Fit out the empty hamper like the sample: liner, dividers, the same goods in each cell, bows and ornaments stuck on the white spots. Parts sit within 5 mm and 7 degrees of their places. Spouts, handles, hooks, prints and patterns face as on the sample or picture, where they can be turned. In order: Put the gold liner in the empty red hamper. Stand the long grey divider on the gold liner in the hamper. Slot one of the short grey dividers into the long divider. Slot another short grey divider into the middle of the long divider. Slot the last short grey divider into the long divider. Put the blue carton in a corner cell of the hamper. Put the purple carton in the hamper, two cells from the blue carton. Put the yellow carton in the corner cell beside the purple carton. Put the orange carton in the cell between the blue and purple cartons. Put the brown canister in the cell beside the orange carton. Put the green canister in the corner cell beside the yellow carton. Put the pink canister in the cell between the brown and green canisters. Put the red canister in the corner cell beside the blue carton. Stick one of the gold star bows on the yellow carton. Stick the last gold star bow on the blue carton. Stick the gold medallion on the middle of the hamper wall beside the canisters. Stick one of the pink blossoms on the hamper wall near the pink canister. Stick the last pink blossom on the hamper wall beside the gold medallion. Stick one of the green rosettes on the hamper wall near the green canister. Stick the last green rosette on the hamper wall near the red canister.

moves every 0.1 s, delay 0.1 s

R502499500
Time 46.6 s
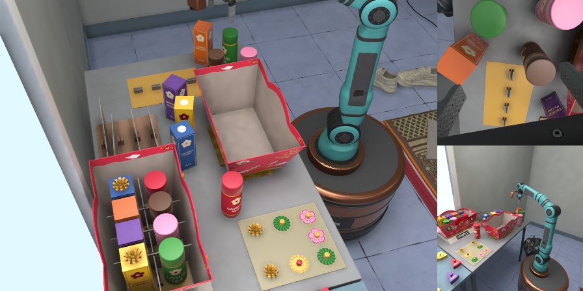C551 R500733592500600500558500418110

B505500500
B518499500
R500499499 B535497500
B549496501
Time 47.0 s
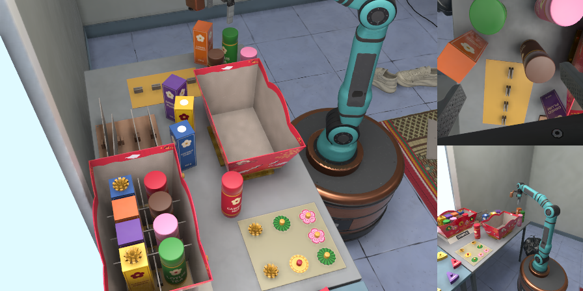C551 R495733589500600500558500418110

B554495501
B550496501
B539497500
B523498500
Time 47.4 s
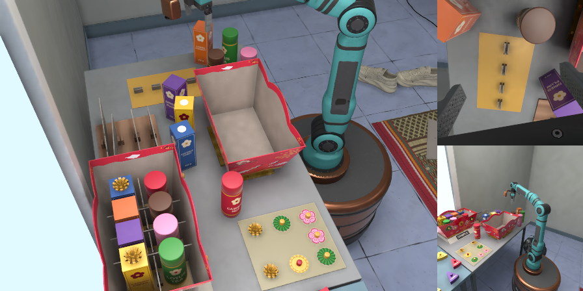C551 R476733578501600500558500419110

hold
hold
hold
hold
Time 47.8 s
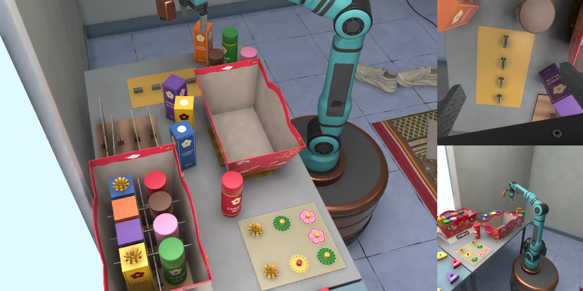C551 R476733578500600500558500419110

hold
R501499499
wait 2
R498505499
R494514499
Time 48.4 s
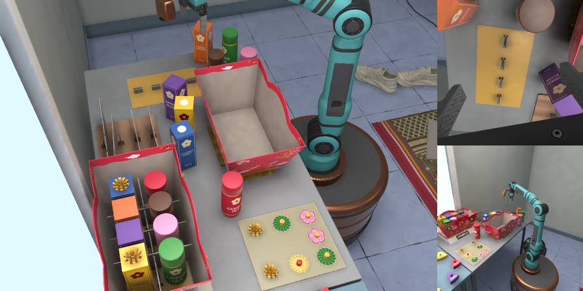C551 R475733578500600500558500419110

R487530498500501500500
R482544497500503500460
R478555496500507500460
R476562496500512500460
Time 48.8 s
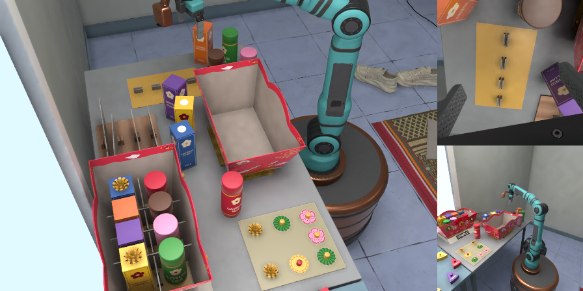C551 R471743577501600500557500418087

R476564496500516501460
R475565496500518501473
R475565495500518501500
R474564495500517501500
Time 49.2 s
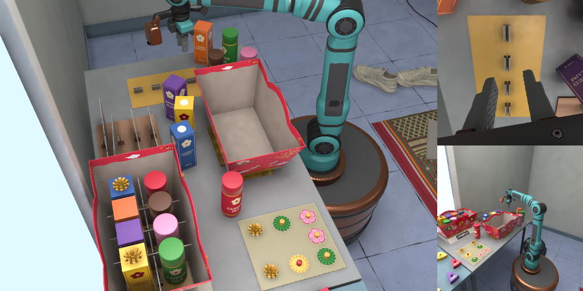C551 R463763576500600500542500409031

R474563496500515501500
R475560496500511500500
R482549497500507500500
R488536498
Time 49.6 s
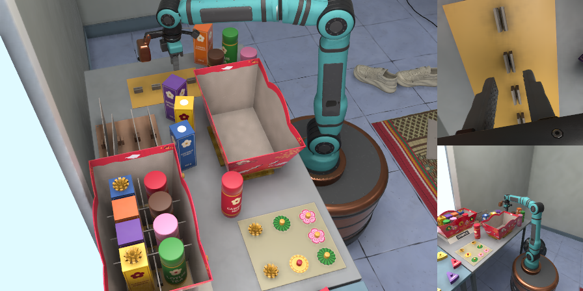C551 R454783575500600500528500404031

R495520499
hold
hold
hold
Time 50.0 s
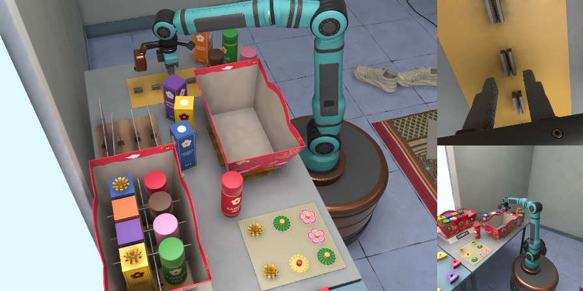C551 R452790574501600500526500403031

hold
hold
hold
R502498500
R503497500
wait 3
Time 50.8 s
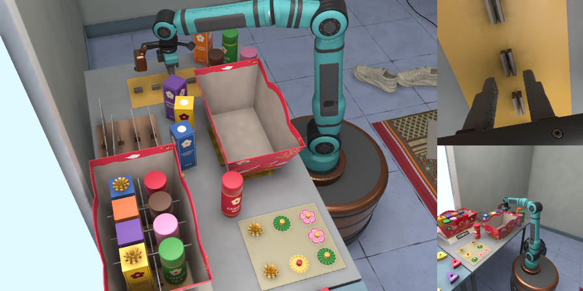C551 R452790574500600500526500403031

hold
R501504499
R500510499
R500521499
R500528500
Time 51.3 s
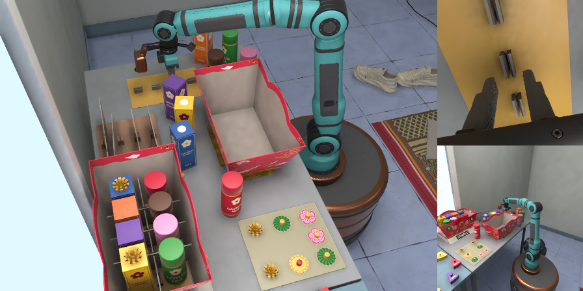C551 R452793574500600500526500403031

R501528500
R502522500
R502513500
hold
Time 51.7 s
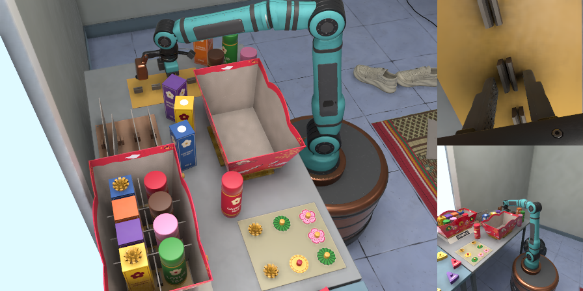C551 R452801574500600500526500403031

hold
R501499500500500501469
hold
hold
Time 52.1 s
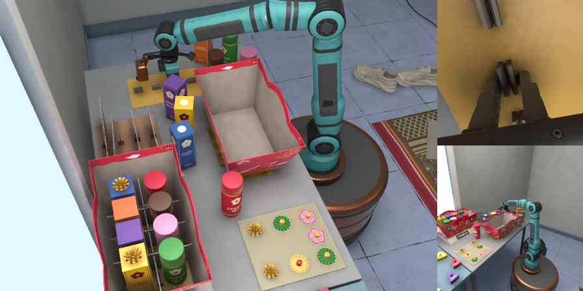C551 R452802574500600500526500403014

hold
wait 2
R501490500
R501479500
R501460500
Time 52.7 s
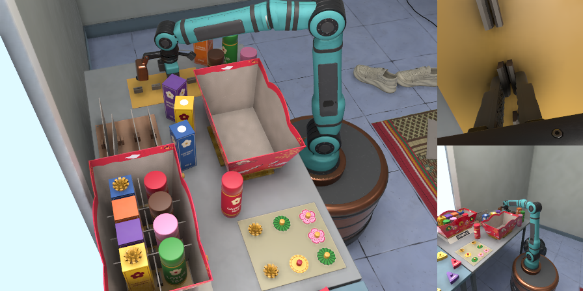C551 R452800574500600500526500403015

R502444500
R501431500
R502425499
R501423499
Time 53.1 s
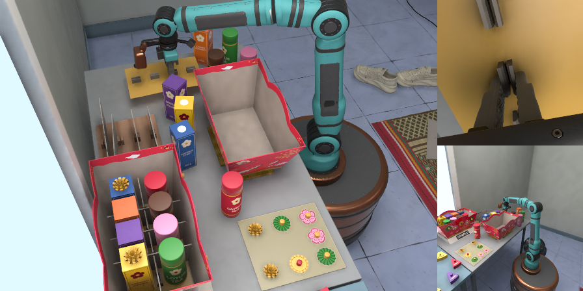C551 R452781574499600500526500403015

R503423498
R509426493500496500500
R517431484500491499500
R529441472500482500500
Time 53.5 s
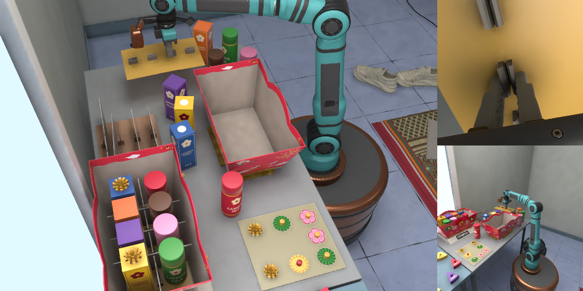C551 R453758573500600500529500404015

R539452462500473500500
R547464454500467500500
R552472450500463500500
R554480448500462499500
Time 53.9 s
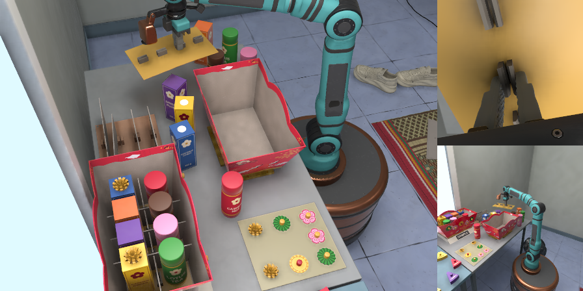C551 R466745560500600500557501418015

R555485447500461500500
R556490446499461499500
R556493446499461500500
R557497446499462499500
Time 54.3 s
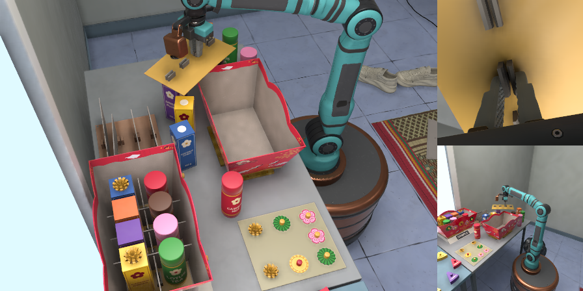C551 R483741543500600501586501449015

R557501446499462500500
R557505446500461500500
R556510447500461500500
R555517448500462499500
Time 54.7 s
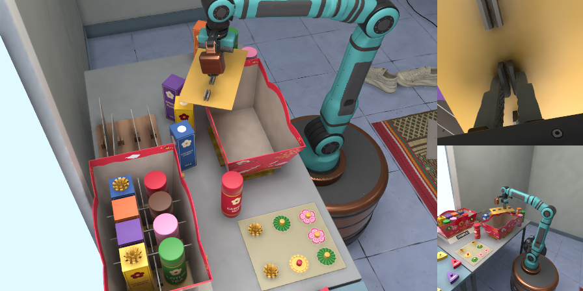C551 R500742526499600501599501488015

R552525451499465499500
R544537459499472499500
R534549468499480499500
R521562481
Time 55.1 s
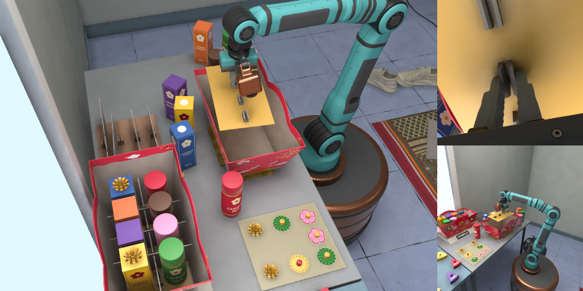C551 R514752512500600501598500522015

R511570490499494500500
R505574497499498500500
R502571500
R502559501
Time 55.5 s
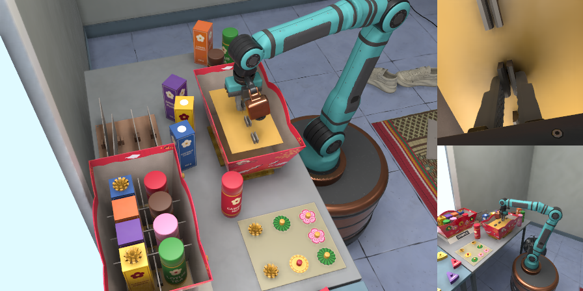C551 R517774510500600500596500526015

R501543501
R501524500
hold
R501503500
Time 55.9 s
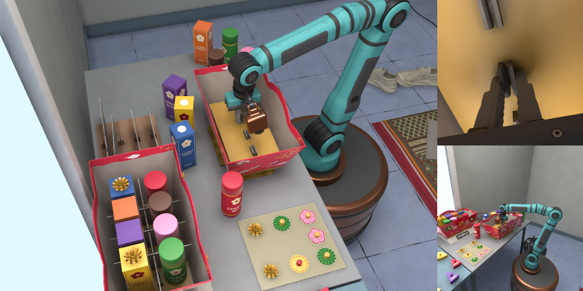C551 R517786510500600500596500526015

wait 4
R500499501
hold
hold
R501502502
R501506503
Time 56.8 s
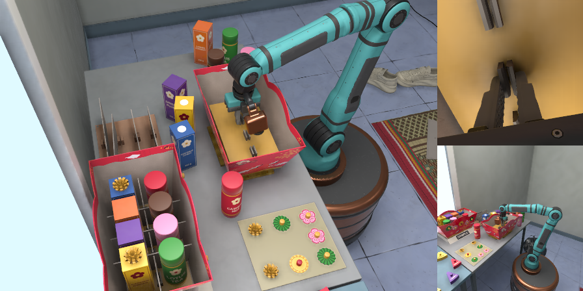C551 R517786510500600500596500526015

R501512503500499500500
R501518502
R501525502
R501530501
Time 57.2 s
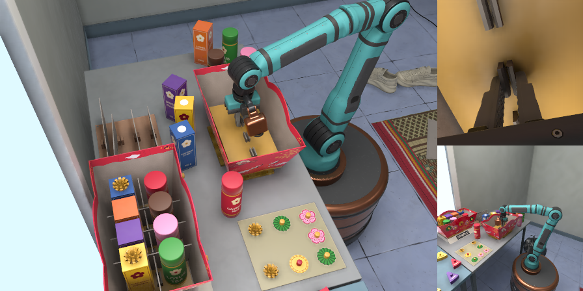C551 R517791510500600500596500527015

R501529501
R501525501
R501517500
R501511500500500500512
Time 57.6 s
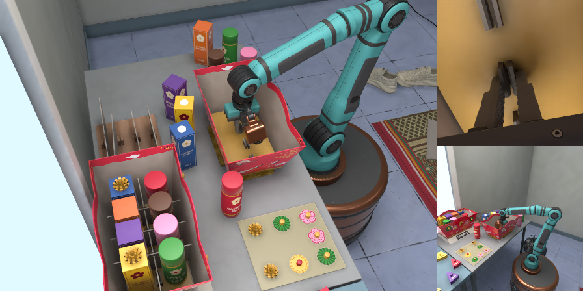C551 R517800511500600500596500527015

hold
hold
hold
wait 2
R501490501
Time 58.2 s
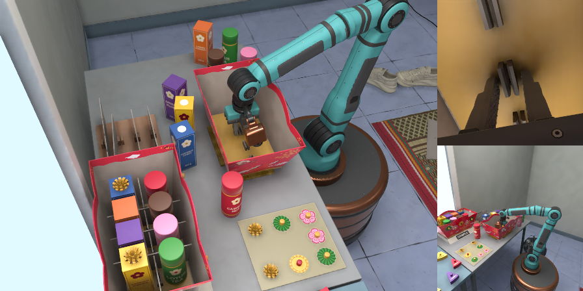C551 R517801510500600500596500527027

R501479501
R501460501
R500444501
R500431500500500501500
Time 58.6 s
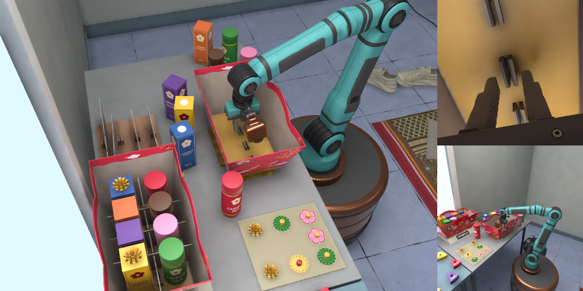C551 R517792510500600500596500527027

R500424500499500502500
R500423500499500504500
R496425500498500505500
R482433501499500506500
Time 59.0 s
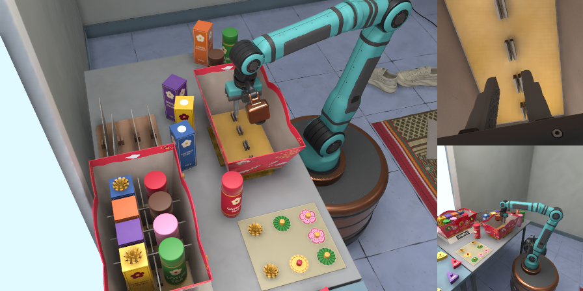C551 R516768510497600499596503527027

R465442501498500506488
R446455501499500507500
R433467500498501507500
R426478499499501507500
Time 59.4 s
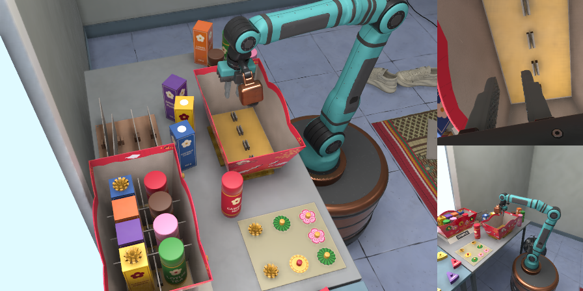C551 R503752510490599497596510527027

R422485498498501507500
R421490496499500507500
R421494494498500507500
R421498492499500506500
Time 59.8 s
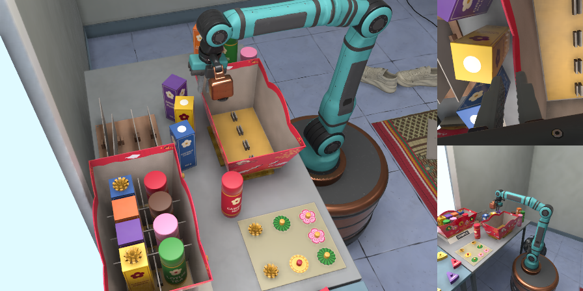C551 R479748509484599495595517526015

R422502489
R423505487
R424508485
R426510482
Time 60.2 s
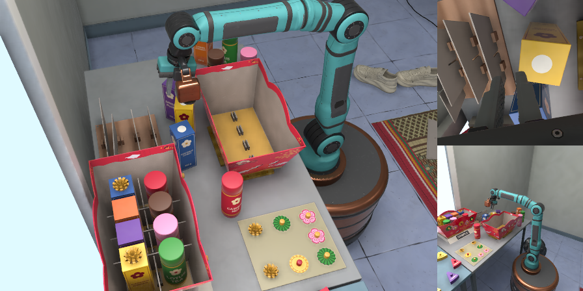C551 R454750506481598495595520526015

R427513480
R429516478
R430519477
R432522475
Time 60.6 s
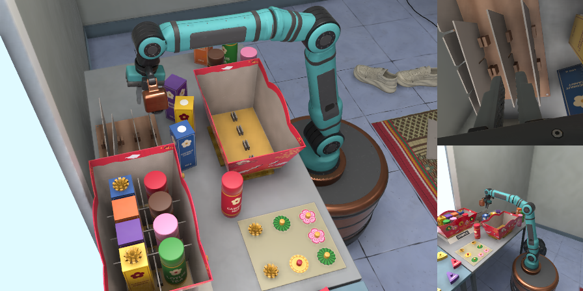C551 R431754499481598495595520526015

R434526474
R439533475
R447539478
R463538485
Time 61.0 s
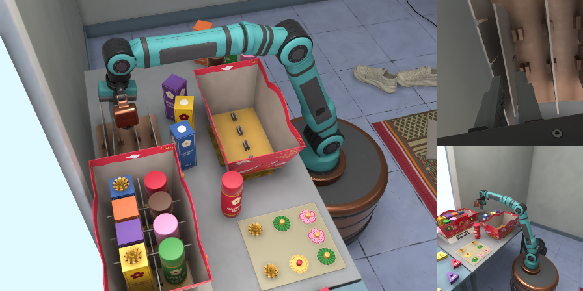C551 R410764492481598495595520526015

R479532491
R492520496
hold
hold
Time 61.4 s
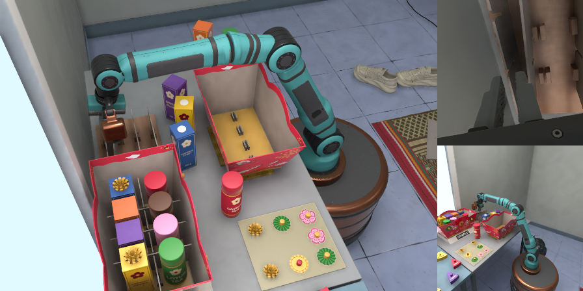C551 R405773490480598495594520526015

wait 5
R502498499
hold
hold
R500502500
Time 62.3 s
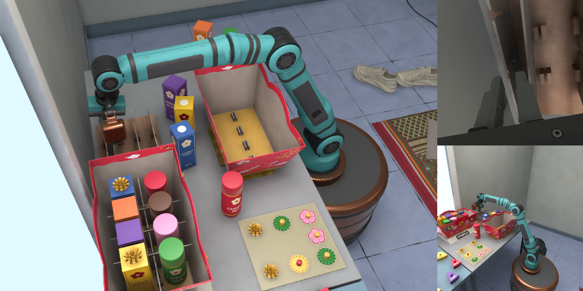C551 R405773489480598495594520526015

R499507500
R497516499
R496523498
R496523498
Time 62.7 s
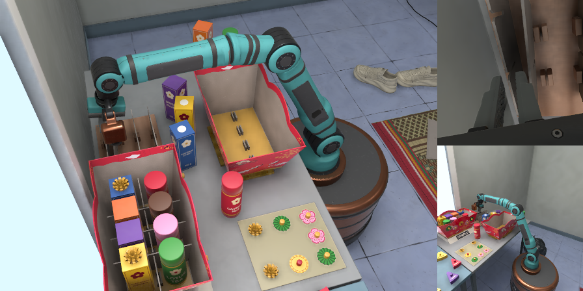C551 R404776489480598495594520526015

R497518499
R499509499
hold
R501500500
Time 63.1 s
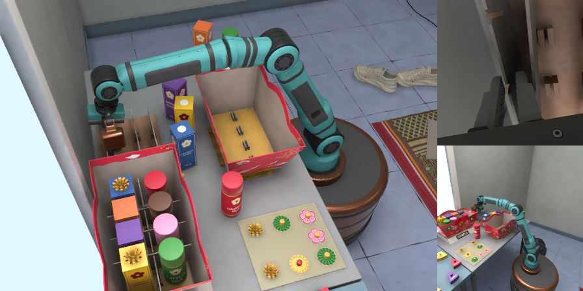C551 R403782489480598495594520526015

R502499500500500500485
hold
hold
hold
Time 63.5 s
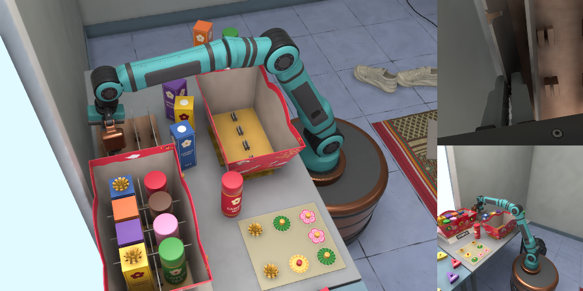C551 R403782489481598495595520526004

hold
hold
R499496499
R499494499
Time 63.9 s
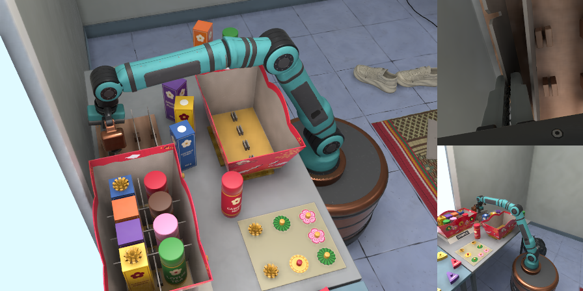C551 R403782489482598495595519526004

R499490499
R500486499
R500481500
R500478500
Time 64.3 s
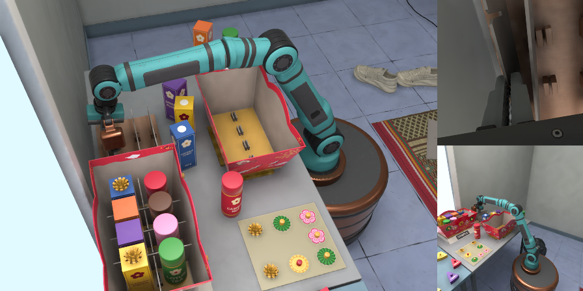C551 R403780489482598495595518526004

R501475500
R504470500
R508456501
R512442503
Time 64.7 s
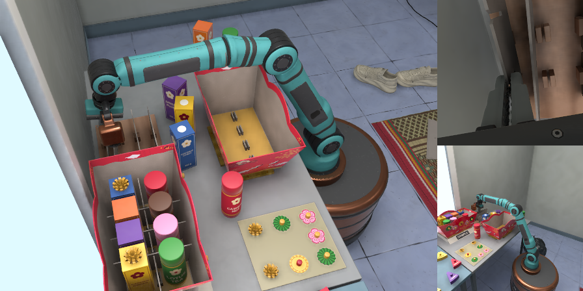C551 R403773489482598495595519526002

R518432505
R524428508
R533431511500500499500
R542436515
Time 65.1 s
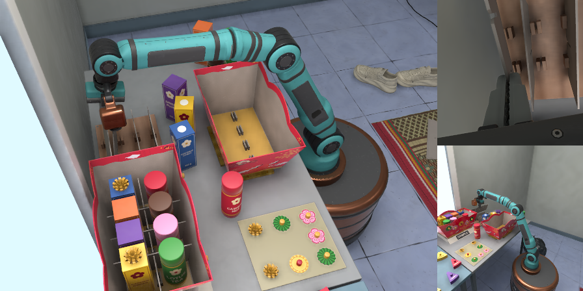C551 R409753491480598495594520526002

R551444518501500497500
R558449520501501497500
R563455521501501496500
R566461521501500496500
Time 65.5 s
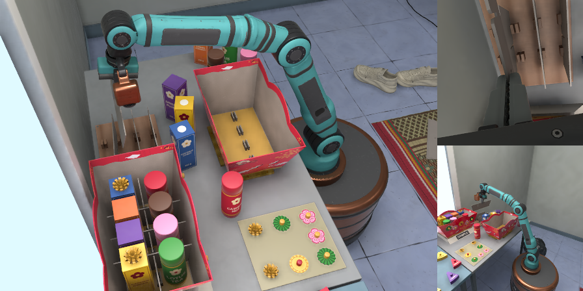C551 R424736496483598495595518526002

R570467520501500496500
R572473518501500496500
R575480515501500496500
R577486513501500496500
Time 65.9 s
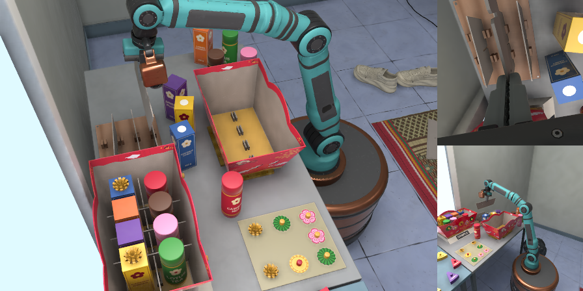C551 R445726502487599496596514526002

R578493510501500496500
R579498508501500497500
R579505505501500497500
R578511503501500496500
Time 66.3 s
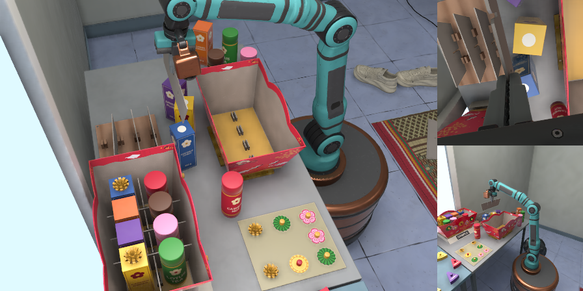C551 R469724505490599497596510526002

R577516500501500496500
R575521499501500496500
R574527497501500496500
R572532496501500496500
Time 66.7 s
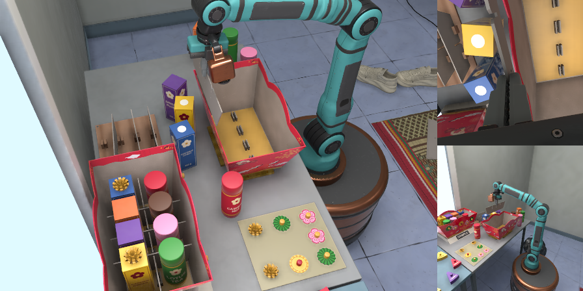C551 R493730505494600499596506526002

R567539495501500496500
R560545495500500496500
R545554496500500497500
R530561498
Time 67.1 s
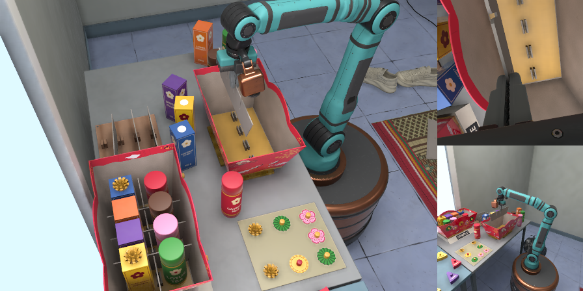C551 R513742503498600500597502526002

R515567499500500498500
R507568500
R503558501
R502543501
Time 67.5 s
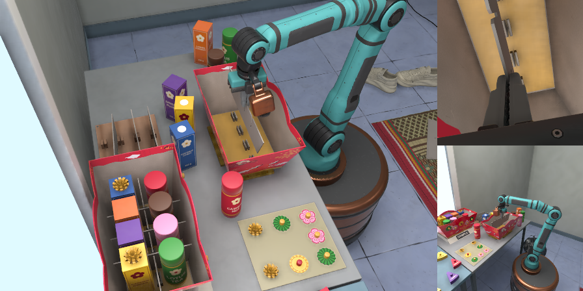C551 R519763503500600500597500526002

R501524501
hold
hold
hold
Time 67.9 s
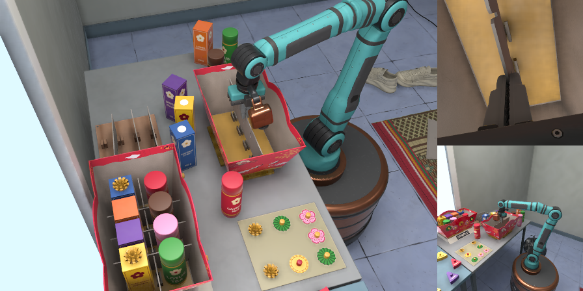C551 R519772503500600500597500526002

hold
hold
R501499501
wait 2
R501507502
R501515502500499500500
R501525502
